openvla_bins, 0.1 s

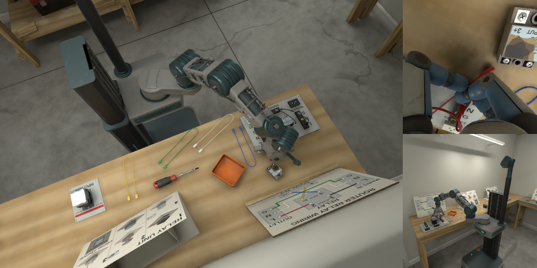R 304 70 1169, 8 21 97, -100 1 8, 16, tips 0 -17 128, -20 0 132, 0 18 128, -131 0 131. Base. Camera 1996, -7 -38 -92

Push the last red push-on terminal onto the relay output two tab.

128 129 131 128 128 128 25 128 128 128 128 128 127 128 128 128 128 128 128 128 128 128
